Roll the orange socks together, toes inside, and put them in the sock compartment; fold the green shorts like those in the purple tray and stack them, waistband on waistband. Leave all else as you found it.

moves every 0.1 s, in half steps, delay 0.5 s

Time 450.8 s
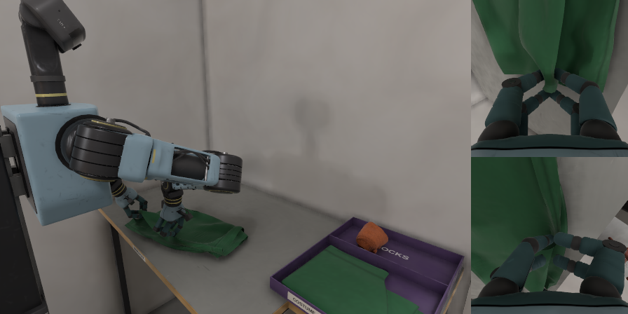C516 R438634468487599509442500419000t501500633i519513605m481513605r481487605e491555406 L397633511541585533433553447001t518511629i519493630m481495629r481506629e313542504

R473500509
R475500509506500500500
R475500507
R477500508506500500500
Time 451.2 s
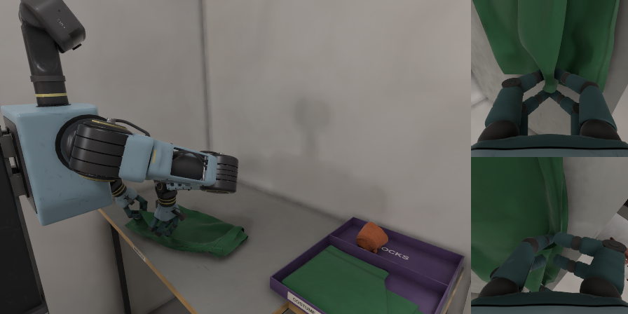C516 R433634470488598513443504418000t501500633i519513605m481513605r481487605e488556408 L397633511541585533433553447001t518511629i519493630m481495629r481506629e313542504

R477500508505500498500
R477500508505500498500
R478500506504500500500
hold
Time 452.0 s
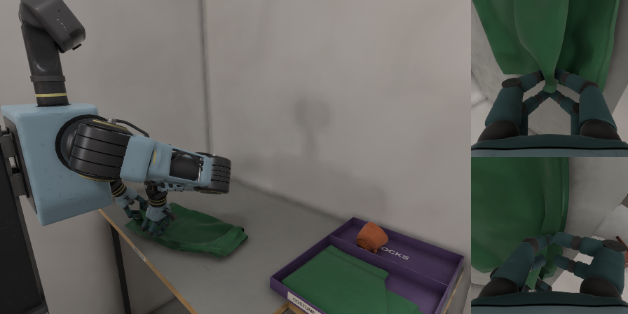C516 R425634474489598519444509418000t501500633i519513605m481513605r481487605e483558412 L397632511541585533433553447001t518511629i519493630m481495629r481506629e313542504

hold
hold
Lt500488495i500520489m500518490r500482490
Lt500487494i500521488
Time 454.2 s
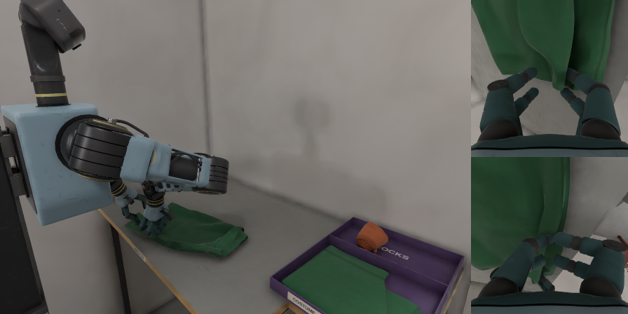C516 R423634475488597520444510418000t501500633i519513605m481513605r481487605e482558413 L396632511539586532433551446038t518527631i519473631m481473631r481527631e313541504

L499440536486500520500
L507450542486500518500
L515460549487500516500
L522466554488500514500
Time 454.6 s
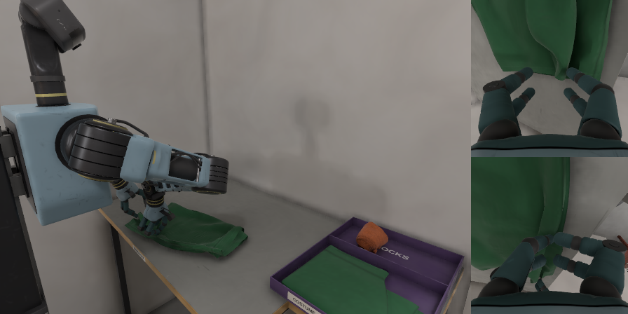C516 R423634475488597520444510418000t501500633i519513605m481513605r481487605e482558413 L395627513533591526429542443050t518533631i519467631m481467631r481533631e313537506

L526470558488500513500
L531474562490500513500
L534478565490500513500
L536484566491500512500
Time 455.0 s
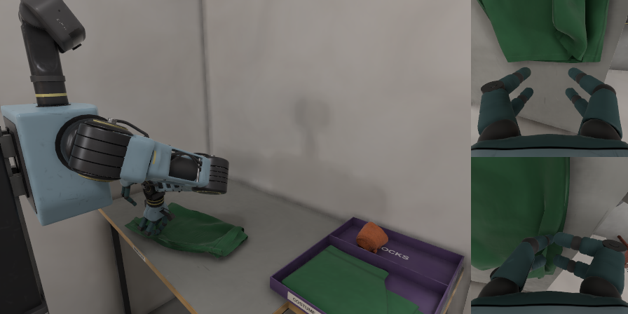C516 R423634475488597520444510418000t501500633i519513605m481513605r481487605e482558413 L395617519522596518425529440055t518536631i519465631m481465631r481535631e314530507

L540488568491500512500
L539492565494500510500
L529494546496500509500
L516496524
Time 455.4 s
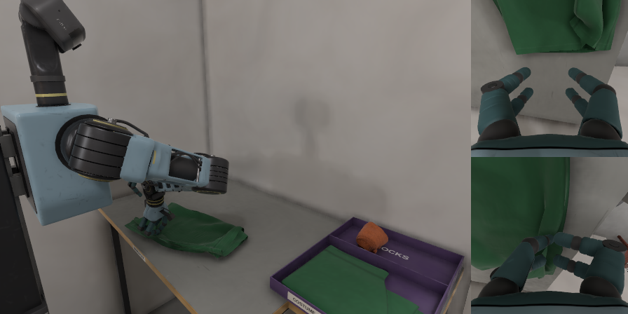C516 R423634475488597520444510418000t501500633i519513605m481513605r481487605e482558413 L399612529515598512423519439055t518536631i519464631m481465631r481535631e317542507

hold
hold
hold
hold
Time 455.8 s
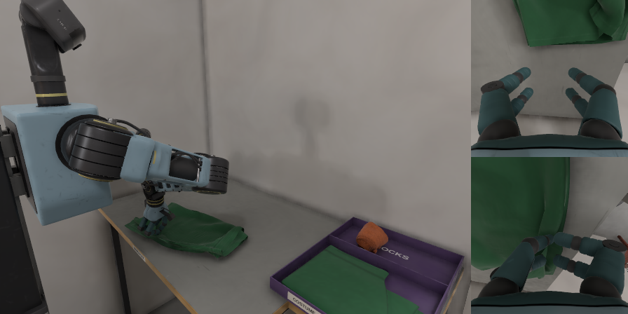C516 R423634475488597520444510418000t501500633i519513605m481513605r481487605e482558413 L405611541509599505422510438055t518536631i519464631m481465631r481535631e327556509

hold
R493500501502500501500
R484500507504502501500
R478500513505504504500
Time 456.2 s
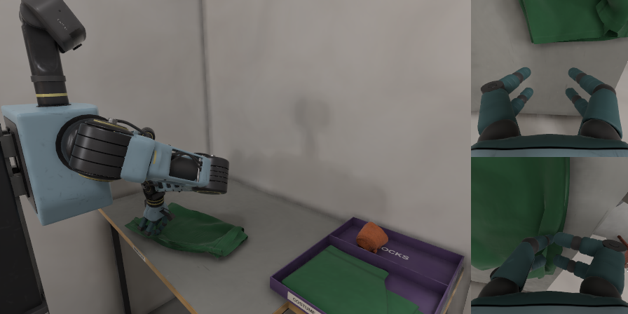C516 R423634475488597520444510418000t501500633i519513605m481513605r481487605e482558413 L406610543507600505422508438055t518536631i519464631m481465631r481535631e332559510

R476500516505504504500
R476500516505504504500
R476500516505504504500
R474500517504504506500e481502514
R473500519506506507500
R470500520506506507500
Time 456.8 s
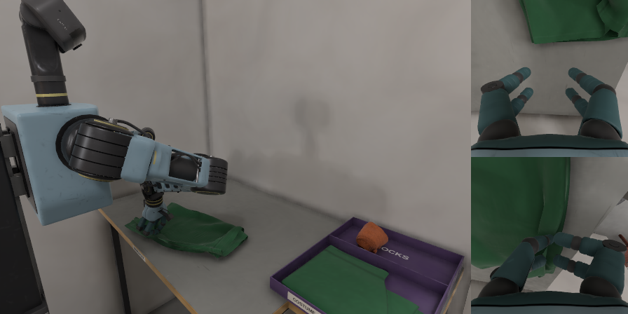C516 R421634476488597521443511419000t501500633i519513605m481513605r481487605e481559414 L406610543507600506422509438055t518536631i519464631m481465631r481535631e332559510

R470500520506506507500
R468500522508504507500
R467500523508504507500
R467500523508504507500
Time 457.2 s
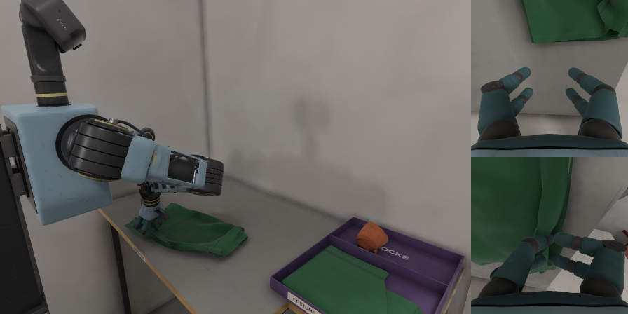C516 R417635479486596524441511420000t501500633i519513605m481513605r481487605e478560415 L406611543507600506422509438055t518536631i519464631m481465631r481535631e332559510

R466500525507506509500
R466500525509506510500
R464500525509506510500
R464500525510506508500
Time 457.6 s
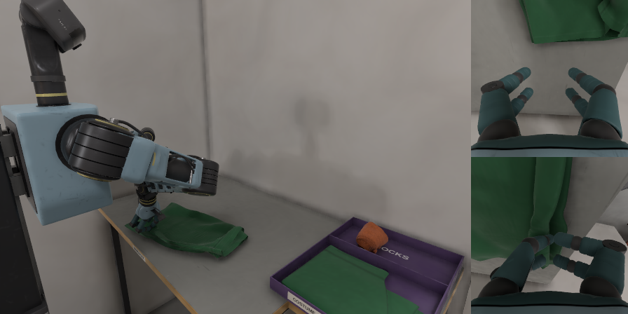C516 R412635483483595527438511423000t501500633i519513605m481513605r481487605e475561417 L406611543507600506422509438055t518536631i519464631m481465631r481535631e332559510

R463500524510506508500
R463500524510506508500
R463500522510506508500
R464500520510506508500
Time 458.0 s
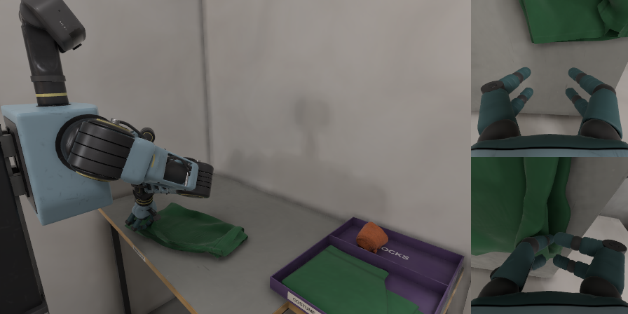C516 R407635488479593531435511425000t501500633i519513605m481513605r481487605e471563419 L406611543507600506422509438055t518536631i519464631m481465631r481535631e332559510

R465502516509506510500
R467500513508506507500
R469500507506504507500
R469500503504502506500
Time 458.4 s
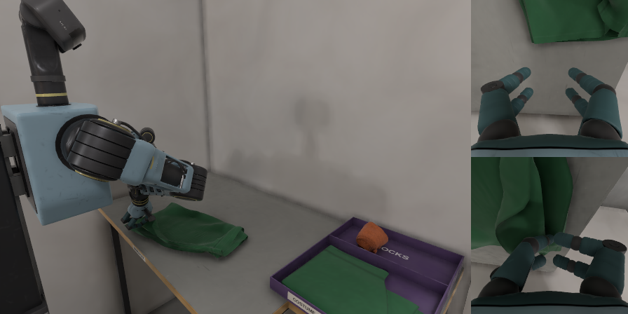C516 R400635492476590536432511428000t501500633i519513605m481513605r481487605e466566420 L406610543507600506422509438055t518536631i519464631m481465631r481535631e332559510

R471500497502502505500
R469500492501500507500
R468500489
R469500486500500504500
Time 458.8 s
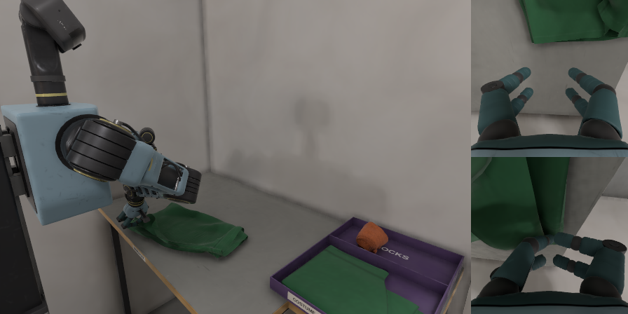C516 R395636496473587541429511430000t501500633i519513605m481513605r481487605e462568420 L406610543507600506422509438055t518536631i519464631m481465631r481535631e332559510

R472500484500500504500
R479500487
hold
hold
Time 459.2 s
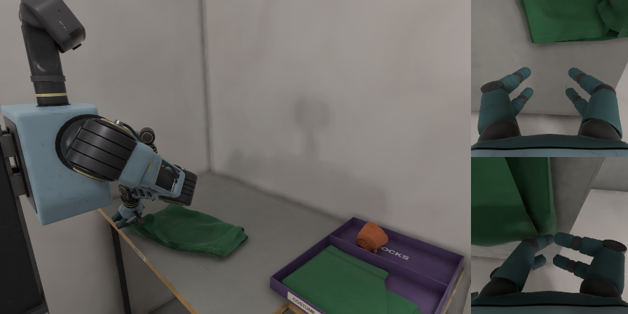C516 R389636496471585543428510431000t501500633i519513605m481513605r481487605e459569421 L406611543507600506422509438055t518536631i519464631m481465631r481535631e332559510

hold
hold
R513466484493500495500e520478510 L500498496t500503500i500498500m500497500r500503500
R526434472489500489500 L500498494499500502500t500505500i500495500m500495500r500505500
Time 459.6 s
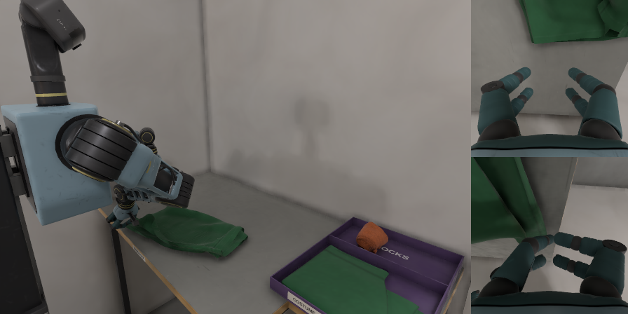C516 R385636494468585543428508431000t501500633i519513605m481513605r481487605e457570420 L406610543507600506422509438055t518536631i519464631m481465631r481535631e332559510

R542420461483502484500 L501498492
R548428457481502484500 L502498490497500503500t500504500i500495500m500495500r500505500
R555446455480502486500 L501498487497500503500m500497500r500503500
R562462454481502488500 L500500485496498505500t500503500i500497500m500497500r500503500
R572474454482502491500 L499500480
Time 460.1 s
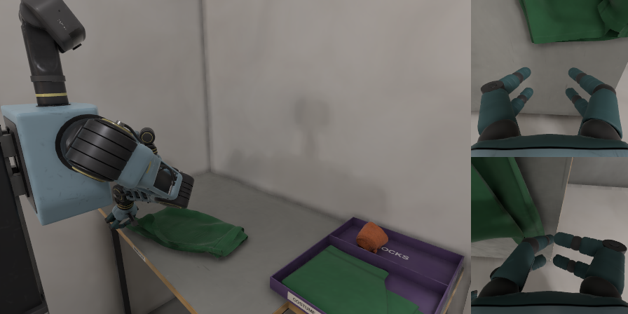C516 R384635493468585542428507431000t501500633i519513605m481513605r481487605e457570420 L406611543507600506422509438056t518536631i519464631m481464631r481536631e332559510

R583480454484502491500 L501500475496496505500t500503500i500497500m500497500r500503500
R591482455484502491500 L502500468496496505500
R598484455482504491500 L503500465496496505500t500503500i500497500m500497500r500503500
R601486456482504491500 L503502460496498505500
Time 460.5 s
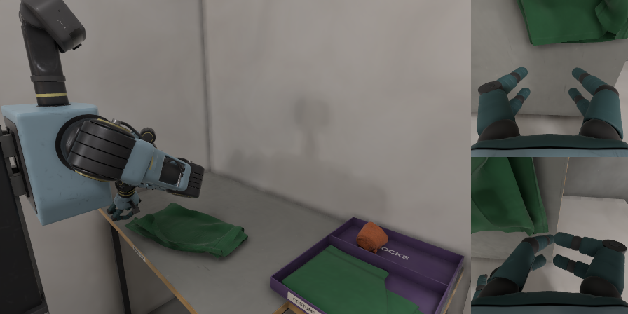C516 R392624487476591534428507431000t501500633i519513605m481513605r481487605e465563422 L406610542505600504422507438066t518541631i519459631m481459631r481541631e333559510

R604490460482504491500 L504502458496498505500t500502500i500497500m500497500r500503500
R606492461482502491500 L503502456495498507500
R605494462483502489500e552470462 L503502454495496507500t500503500i500497500m500497500r500503500
R603496464485502490500 L503502454t500502500
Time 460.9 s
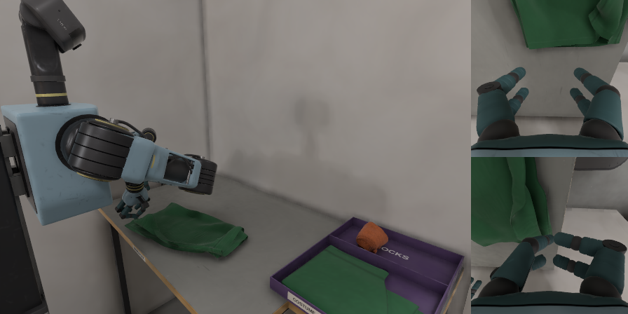C516 R405620480481595526427504432000t501500633i519513605m481513605r481487605e475560418 L406611538503600502423503436072t518544631i519456631m481456631r481544631e333560510

R600498467487502490500 L504504452496496505500t500502500i500497500m500497500r500503500
R599504468488504493500 L504504452496498505500
R597508472490504494500 L506506448496498505500t500502500i500497500m500497500r500503500
R597516472490504492500 L506506447496498505500m500498500
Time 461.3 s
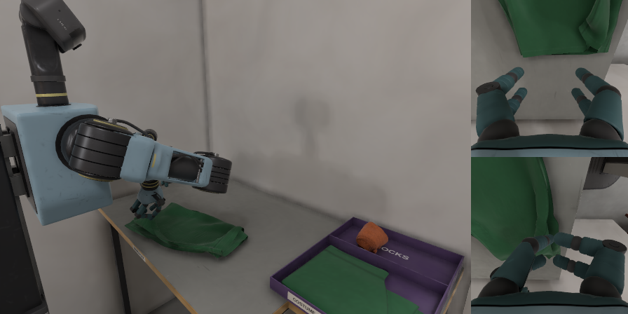C516 R421618474486597518426502433000t501500633i519513605m481513605r481487605e485557412 L407611532500600500424500435077t518547631i519454631m481454631r481546631e334561510

R597520474490502492500 L506508442497496503500t500503500i500498500m500498500r500503500
R598526477490502492500 L505508439497496503500m500498500r500502500
R599530479492502493500 L506510436497498503500t500502500i500498500m500497500r500502500
R598534481492504493500 L507510434496498505500m500498500
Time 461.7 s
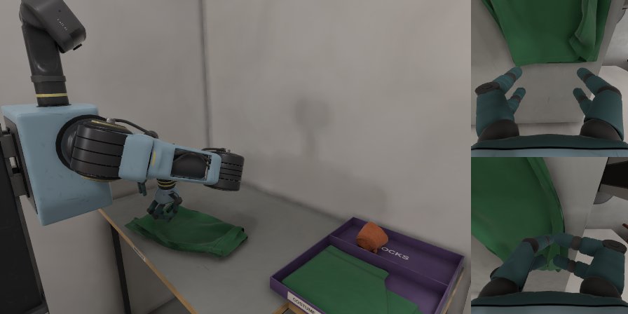C516 R438618468491599510425500434000t501500633i519513605m481513605r481487605e492553405 L408612525497600497425496434081t518549631i519451631m481451631r481549631e335563509

R593534483492504493500 L509514435496498505500
R565526487494502493500 L512538442493498506500
R535514493 L517564451493498508500
R512504496 L516578459491500507500
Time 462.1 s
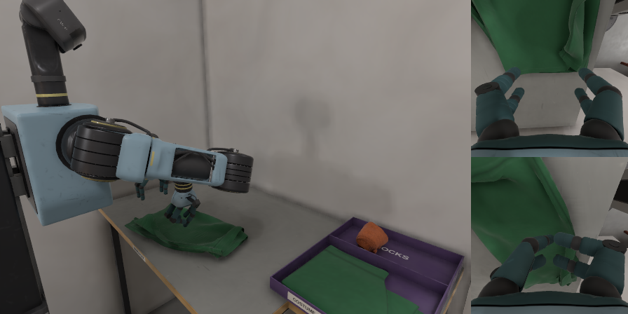C516 R454621465495600505424500435000t501500633i519513605m481513605r481487605e497551398 L409613516495600496427493432086t518552631i519449632m481449631r481551631e336565508

L514578465493500508500
L506564470493500508500
L498548471493500508500
L488528476493502506500
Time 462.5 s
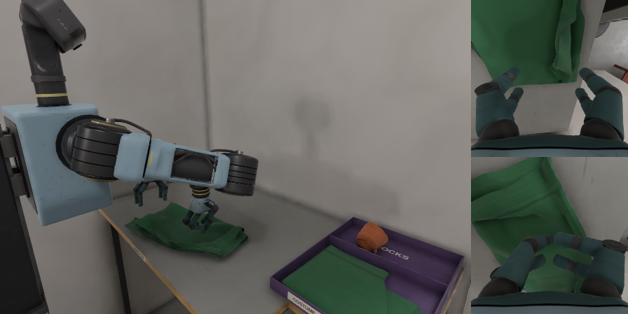C516 R469627462499600500423499436000t501500633i519513605m481513605r481487605e499551394 L410616506492599493428490432088t518552631i519448632m481447631r481552631e338569506

L481514477496504505500
L469504475497506503500
L461500474499508504500
L455500471499508504500
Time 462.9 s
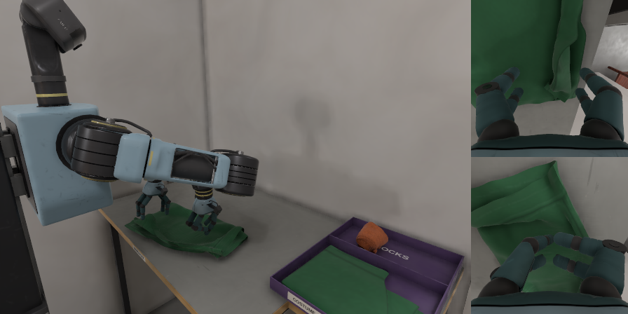C516 R471627462500600500423500436000t501500633i519513605m481513605r481487605e499551394 L413629500487599488428483432088t518552631i519448632m481447631r481552631e343575503

L453500473499508504500m500501500r500499500
L454500475497508503500m500500499r500501500
L454498480497508503500m500501500r500499500
L455496484497510503500t500496500i500506501m500507501r500493501
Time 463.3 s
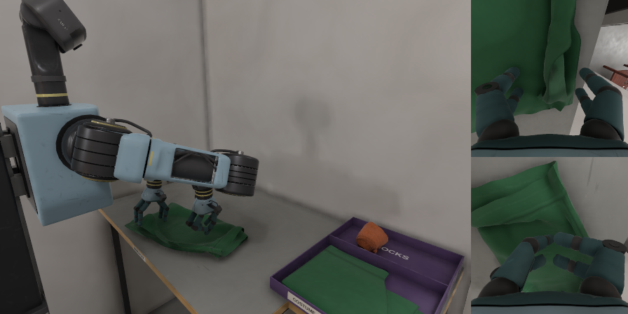C516 R471627462500600500423500436000t501500633i519513605m481513605r481487605e499551394 L410633496484598485428478434088t518552631i519448632m481447631r481552631e343576502

L455496489497510503500t500499500i500501500m500501501r500499500
L456494491497512503500t500495501i500507501m500509501r500493501
L455494495499512504500t500499499i500500499m500499499r500501499
L456496497498512506500t500496500i500505500m500506500r500494500
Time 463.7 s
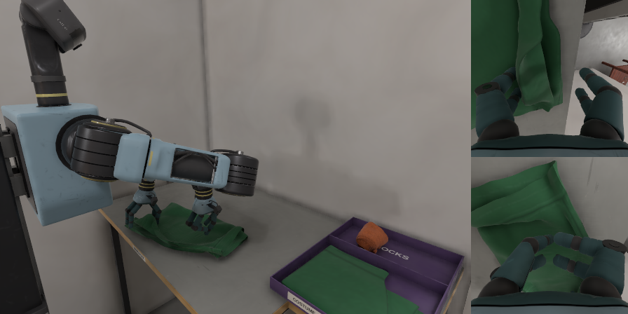C516 R471627462500600500423500436000t501500633i519513605m481513605r481487605e499551394 L403633491482597485425477438088t518552631i519448632m481448631r481552631e337574501

L455498499498512506500t500500499i500500499m500498499r500501499
L457498500495512507500t500495500i500507500m500508500r500492500
L456498502495512507500t500501500i500499500m500499500r500501500
L455498504497512507500t500499500i500500499m500499500r500501500
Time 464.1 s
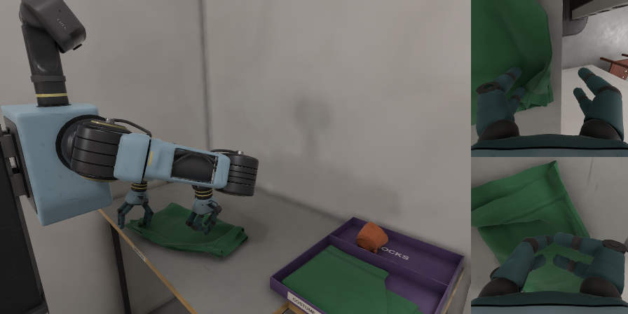C516 R471627462500600500423500436000t501500633i519513605m481513605r481487605e499551394 L396632489480597485422475443083t518550632i519451632m481451632r481549632e331570502

L455500506497512507500t500499500i500500499m500501500r500500499
L455500506496514509500t500494500i500508500m500508500r500492500
L455500504496514509500t500497500i500503500m500502500r500497500
L456502502496514509500t500492500i500513500m500511500r500488500
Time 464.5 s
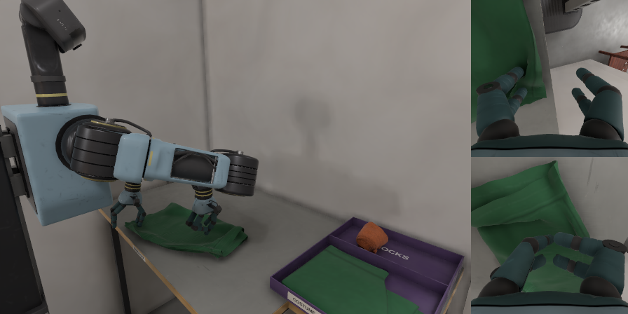C516 R471627462500600500423500436000t501500633i519513605m481513605r481487605e499551394 L388632489476596485419472449076t518547631i519454632m481455631r481546631e326566502

L456502502496514509500t500500499i500501500m500500499r500499500
L456504502496514509500t500496500i500506500m500506500r500494500
L459504501496514509500t500501500i500497500m500497500r500504500
L468502500m500497500
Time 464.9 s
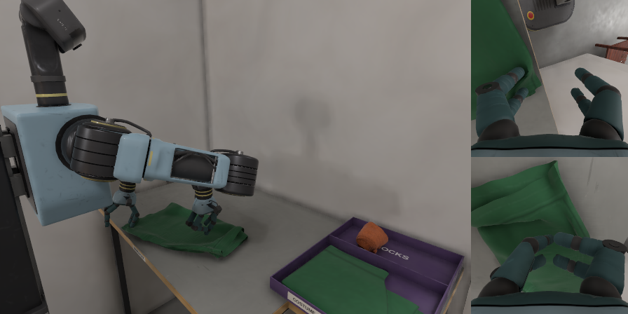C516 R471627462500600500423500436000t501500633i519513605m481513605r481487605e499551394 L381632490471595485417467455072t518544631i519456631m481457631r481543631e323561503

Li500497500
hold
hold
Li500502500
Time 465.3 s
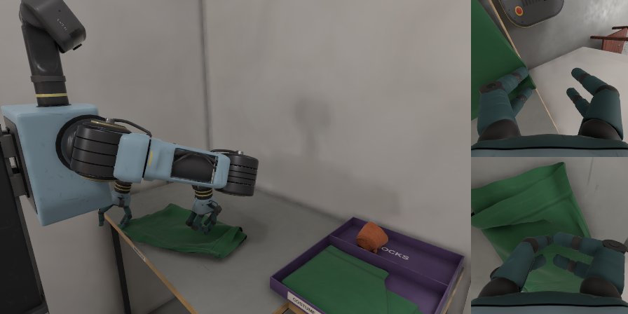C516 R471627462500600500423500436000t501500633i519513605m481513605r481487605e499551394 L374632491465593485415462463063t518540631i519461631m481462631r481537631e320558504

hold
L501498498
L512482507501504496500i500503500
L526462515504510491500i500504499
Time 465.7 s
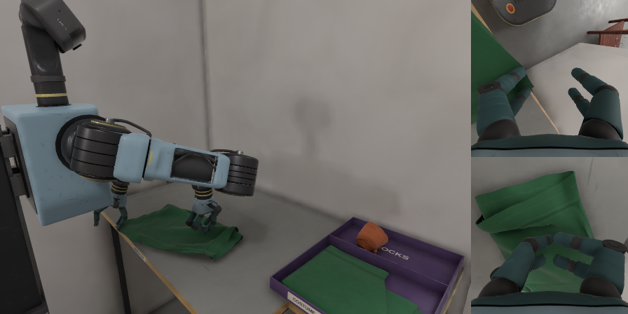C516 R471627462500600500423500436000t501500633i519513605m481513605r481487605e499551394 L370633491462591485415460467067t518540631i519457631m481460631r481541631e319556504

L539446522504516484500
L544442524505518483500i500502500
L551454524505520483500i500499500
L557468525504524484500
L565484521501528486500
L572492520501532487500
L582498516499536487500
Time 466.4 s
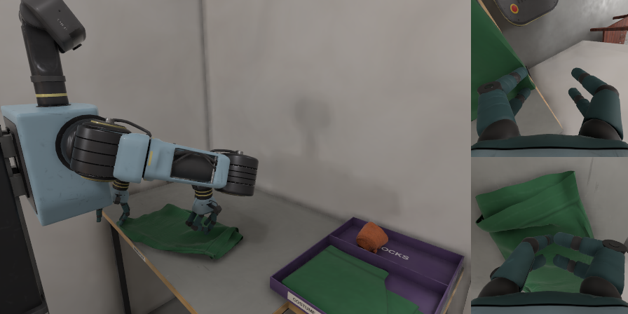C516 R471627462500600500423500436000t501500633i519513605m481513605r481487605e499551394 L373628493466593488412464470064t518540631i519460631m481460631r481541631e319554505

L591500510499538487500
L600500508499540487500
L606500504499542487500
L611500501499544487500
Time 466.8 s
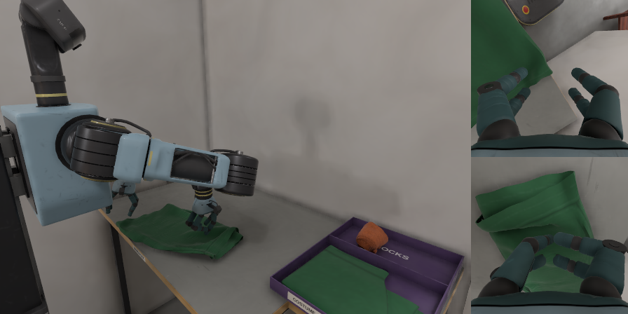C516 R471627462500600500423500436000t501500633i519513605m481513605r481487605e499551394 L382622498473596494406473481064t518540631i519460631m481460631r481541631e322555506

L614502500500544485500
L614502500500544485500
L613502502500544485500
L608504504499542487500
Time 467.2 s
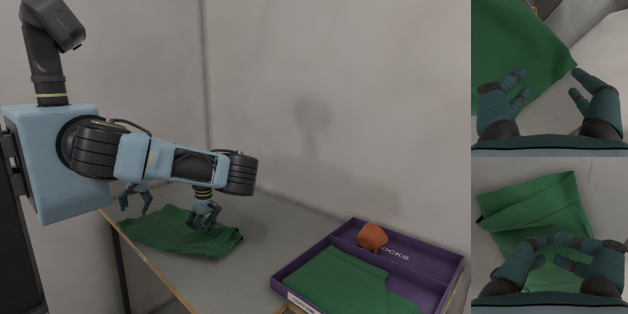C516 R471627462500600500423500436000t501500633i519513605m481513605r481487605e499551394 L397622501479598498402479502064t518540631i519460631m481460631r481541631e332565506

L604506509499542487500
L603510513498540488500
L604514516497538490500
L599518516497536492500
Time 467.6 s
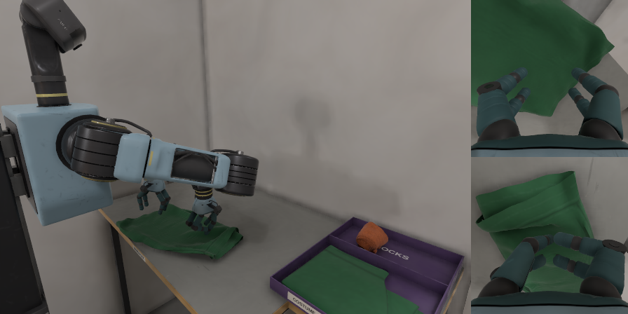C516 R471627462500600500423500436000t501500633i519513605m481513605r481487605e499551394 L415623502486599501404487526064t518540631i519460631m481460631r481541631e346571507

L588524516497534492500
L568528512497534492500
L548532510497530492500
L526544506499522493500
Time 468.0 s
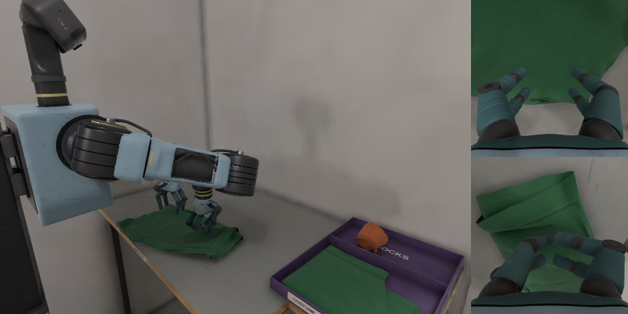C516 R471627462500600500423500436000t501500633i519513605m481513605r481487605e499551394 L433624504493600502413493548064t518540631i519460631m481460631r481541631e360573506

L512552503500512496500
L503544499
L499526497
hold
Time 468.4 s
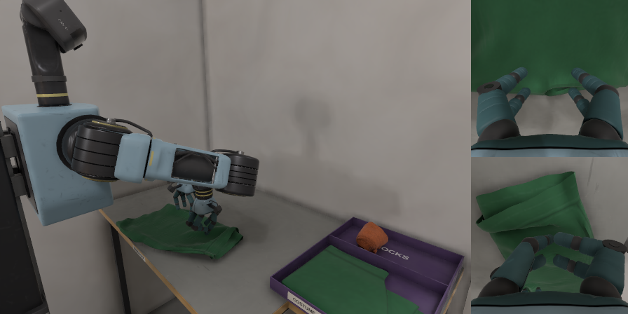C516 R471627462500600500423500436000t501500633i519513605m481513605r481487605e499551394 L449627507497600501424497565064t518540631i519460631m481460631r481541631e373572505

hold
hold
hold
L498502499
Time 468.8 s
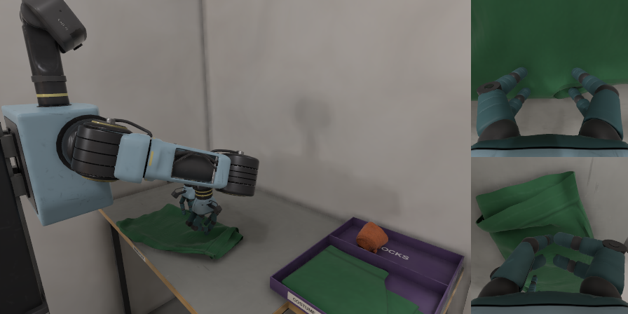C516 R471627462500600500423500436000t501500633i519513605m481513605r481487605e499551394 L452635507499600500431500572064t518540631i519460631m481460631r481541631e376573503

L498504499
L498506499
L498508499
L498508499
L498508499
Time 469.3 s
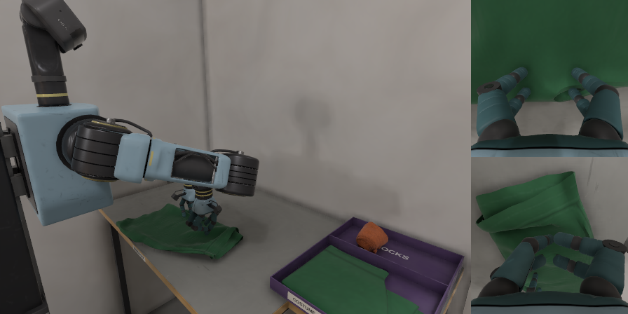C516 R471627462500600500423500436000t501500633i519513605m481513605r481487605e499551394 L452636507500600500431500572064t518540631i519460631m481460631r481541631e376574502

L499508497
L499508497
L499508497
L499510497
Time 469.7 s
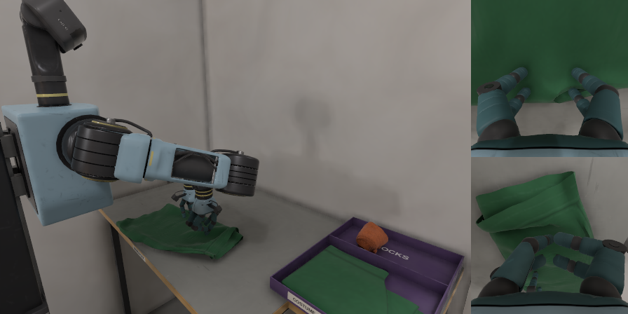C516 R471627462500600500423500436000t501500633i519513605m481513605r481487605e499551394 L452638507500600500431500572064t518540631i519460631m481460631r481541631e376574502

L498498499i500500501
Lm500499500
hold
hold
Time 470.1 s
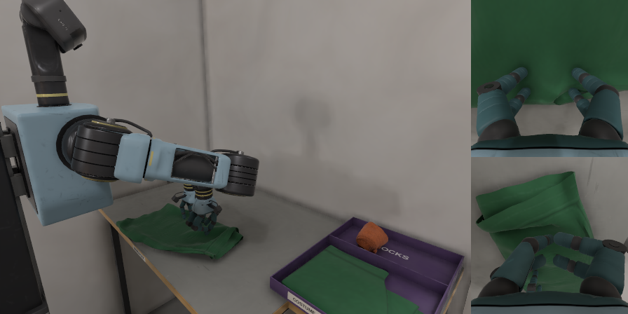C516 R471627462500600500423500436000t501500633i519513605m481513605r481487605e499551394 L452639507500600500431500572065t518540631i519459631m481460631r481541631e376574502

hold
L499500497
Rt501497501i500501503m500502503r500498503
Rt505480505i500512515m500512515r500488515
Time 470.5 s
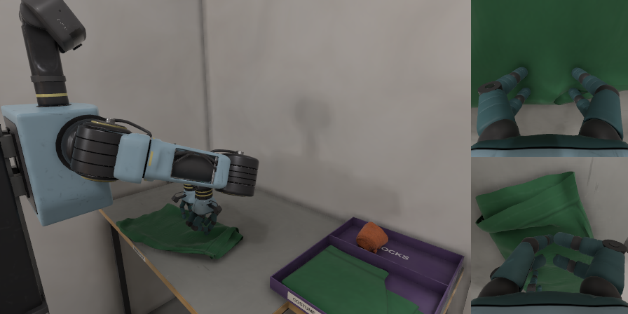C516 R471628462500600500423500436000t501500633i519513605m481513605r481487605e499551394 L452639508500600500431500572065t518541631i519459631m481460631r481541631e376574502

Rt510460505i500531525m500532525r500468525
Rt514447499i500543522m500543522r500457522
Rt512455494i500538512m500538512r500462512
Rt506471493 Li500499499
Rt504486495i500514499m500514499r500486499
Rt502495498
